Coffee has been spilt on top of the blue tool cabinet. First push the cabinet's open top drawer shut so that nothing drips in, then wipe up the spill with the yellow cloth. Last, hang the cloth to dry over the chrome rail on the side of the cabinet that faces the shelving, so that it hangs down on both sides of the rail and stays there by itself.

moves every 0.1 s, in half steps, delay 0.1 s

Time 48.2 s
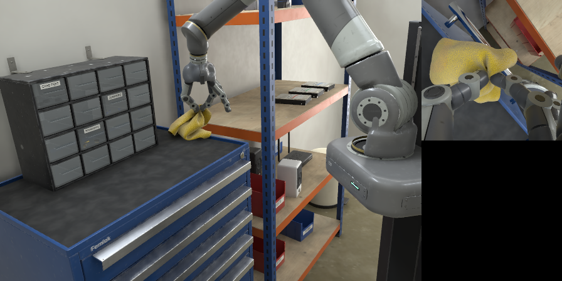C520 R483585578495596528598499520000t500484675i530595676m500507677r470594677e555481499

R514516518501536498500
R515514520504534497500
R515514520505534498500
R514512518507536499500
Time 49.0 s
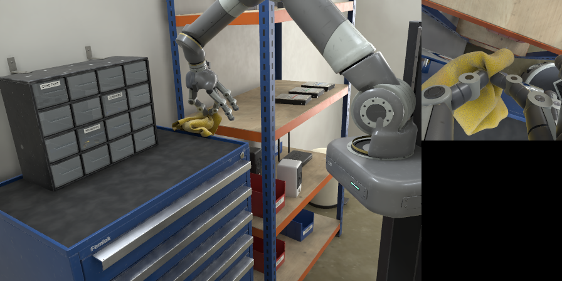C520 R490592586513594531594498466000t500484675i530595676m500507677r470594677e544487500

R513528519511532496500t500524488i500499500m500466479e473526509
R514542518511524496500t500518491i500497501m500473485r500497501e473526509
R512554517513516495500t500513495i500495502m500481491r500496502e469528505
R509560513512510494500t500512495i500498501m500483492r500498501e468530502
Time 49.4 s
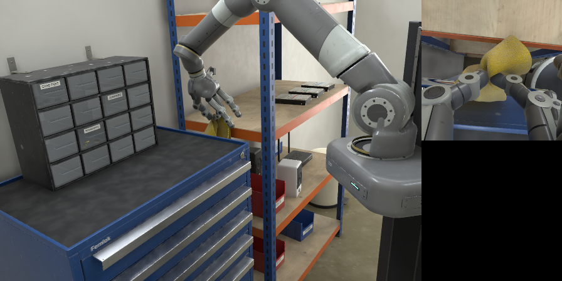C520 R493600591523591534583500444000t500484675i530593677m500507677r470593677e538493502

R505560509509504495500t500515494i500501500m500479490r500501500e464532496
R505556507506502496500t500518492i500503499m500475487r500502499e465530490
R505550504t500515493i500502499m500479489e466528488
R504542502t500514494m500480490e472524489
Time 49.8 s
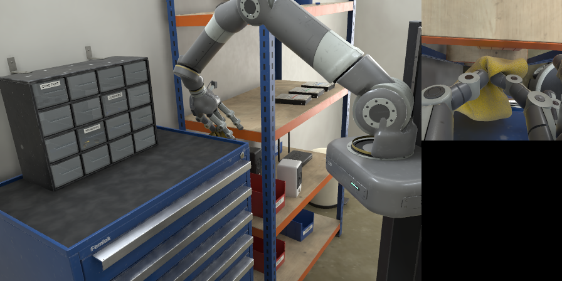C520 R495611593527589538581500441001t500484676i530593677m500508677r470592677e531500502

R504534502t500512495m500483492e478520490
R502518501502500501500e486512493
R500506500r500501500e495504497
Ri500501500
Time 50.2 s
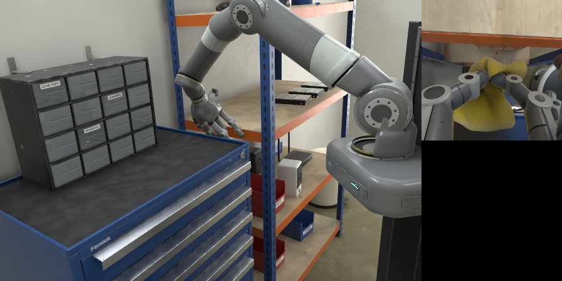C520 R495618594528588538580501441001t500484676i530593677m500508677r470593677e526505500

hold
hold
hold
Rr500500499
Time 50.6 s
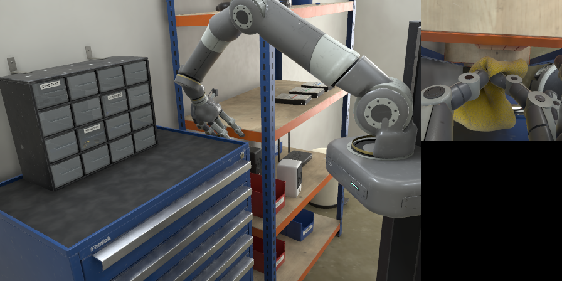C520 R495618594527588538580501441001t500484676i530594677m500508677r470594677e526505500

hold
hold
Rr500501500
hold
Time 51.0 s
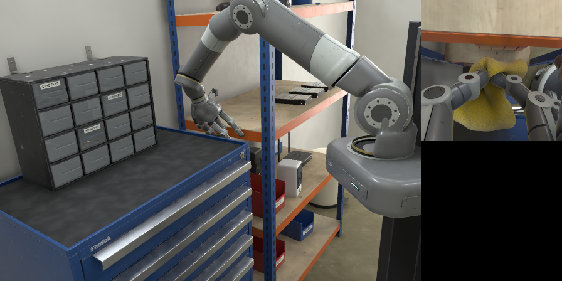C520 R495618594527588538581501441001t500484676i530594677m500508677r470594676e526504500

hold
hold
hold
hold
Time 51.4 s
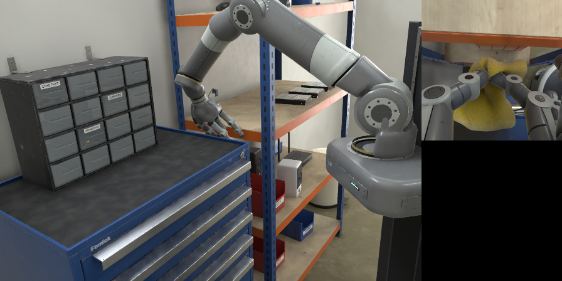C520 R495618594527588538581501441001t500484676i530594677m500508677r470595676e526504500

hold
Ri500501499m500484492r500501499
Rt500505497i500510494m500493496r500510495
Rt500495499i500521488m500508499r500517491
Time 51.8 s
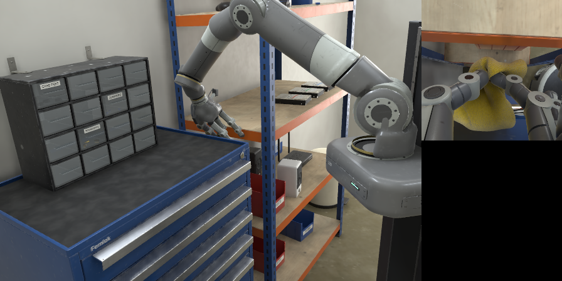C520 R495618594527588538581501441001t500484676i530595676m500508677r470595676e526504500

Rt500490500i500522487m500516501r500522486
Rt500489501i500516489m500517502r500519487
Rt500493501i500512490m500511502r500514489
Rm500504500
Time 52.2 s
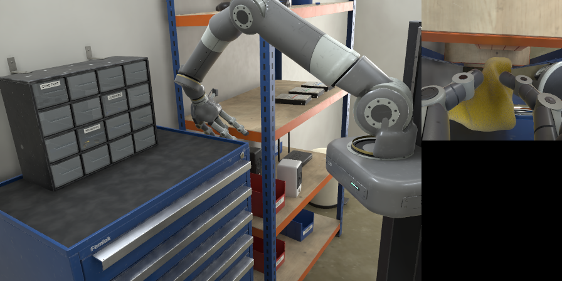C520 R495618594527588538580501441025t500475676i530618662m500523678r470620661e526504500

Ri500505496
R499496497t500494500m500505500
R496486494t500486500m500514500e495496487
R494472490t500485500m500515500e491494473
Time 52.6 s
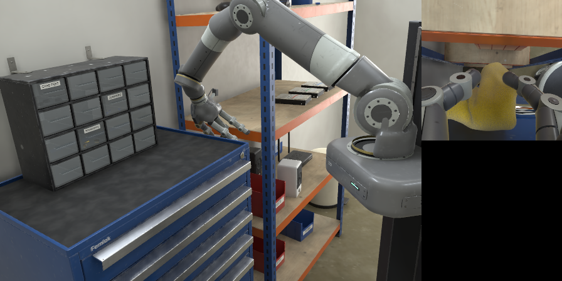C520 R495618594527588538580501441030t500472676i530626656m500526678r470624657e526504500

R490454484e491490463
R485440480497500501500e501480465
R487428476e517468475
R490418475495498502500e529460481
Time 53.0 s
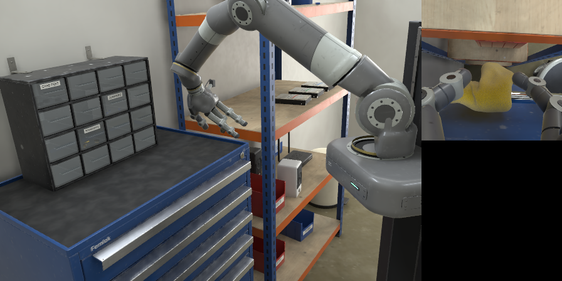C520 R492607590527589538581501441059t500458676i530625657m500540678r470624657e525501493

R493412472492496503500
R495412473491496505500
R496422476491498505500
R498436481492498503500
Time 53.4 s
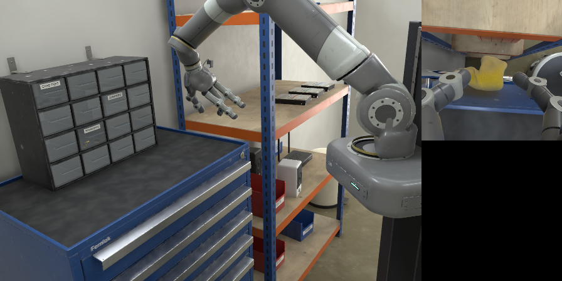C520 R491588584523591534582501443060t500458676i530625657m500541678r470624657e532492489

R500454487
R500472491496500500500
R498488495
R500498500
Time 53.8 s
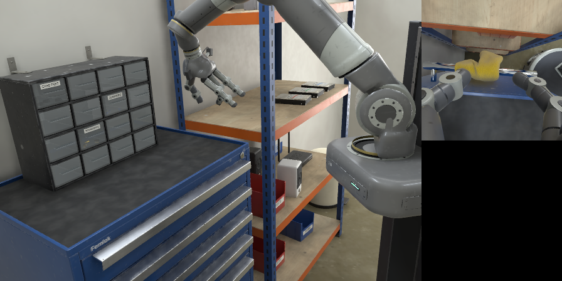C520 R490579581521593531583500444060t500458676i530625657m500541678r470624657e536488487

hold
R500500500
hold
hold
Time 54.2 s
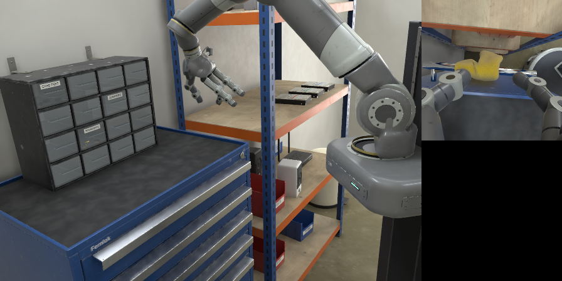C520 R490579581521593530583499444060t500458676i530625657m500541678r470624657e536488487

hold
hold
hold
hold
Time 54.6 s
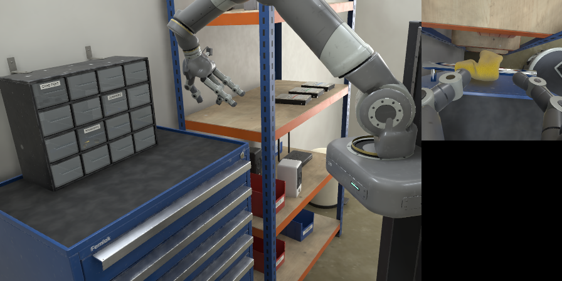C520 R490579581521593530583499444060t500458676i530625657m500541678r470624657e536488487

hold
hold
hold
hold
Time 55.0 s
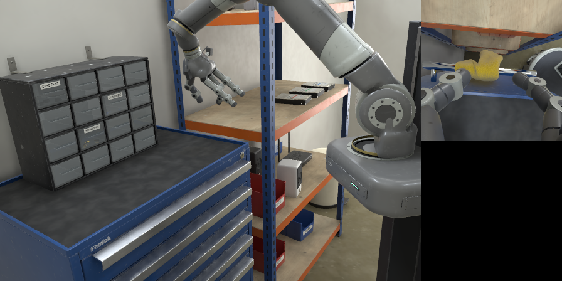C520 R490579581521593530583499444060t500458676i530625657m500541678r470624657e536488487

hold
hold
hold
hold
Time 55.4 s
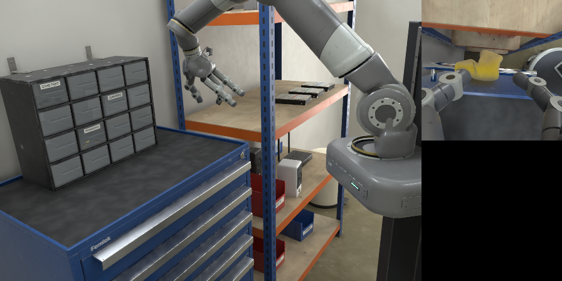C520 R490579581521593530583499444060t500458676i530625657m500541678r470624657e536488487

hold
hold
hold
hold
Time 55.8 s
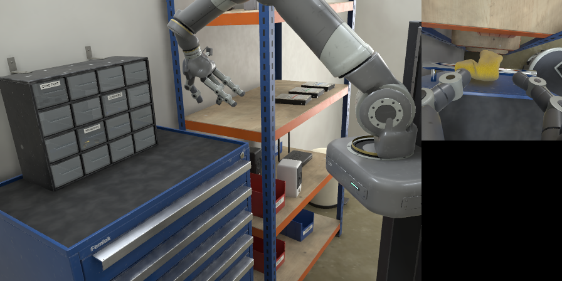C520 R490579581521593530583499444060t500458676i530625657m500541678r470624657e536488487

hold
hold
hold
hold
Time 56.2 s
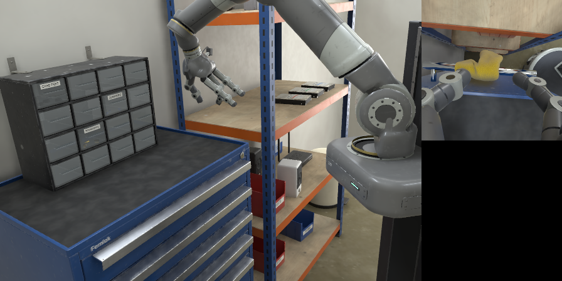C520 R490579581521593530583499444060t500458676i530625657m500541678r470624657e536488487

done
